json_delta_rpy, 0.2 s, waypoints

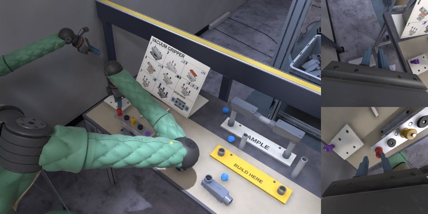R 626 -117 136, 0 0 -100, -56 -83 0, 35. L 897 222 158, 55 -45 -70, -62 -78 1, 19. Camera -143 -794 1153, 60 34 -72, 49 -87 0

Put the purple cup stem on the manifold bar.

{"right": {"position": {"x": 26.9, "y": 25.9, "z": 2.8}, "rotation": {"roll": 0.0, "pitch": 0.1, "yaw": 20.2}, "grip": 0.38}, "left": {"position": {"x": 0.2, "y": -0.1, "z": -0.1}, "rotation": {"roll": 0.1, "pitch": 0.0, "yaw": 0.0}}}
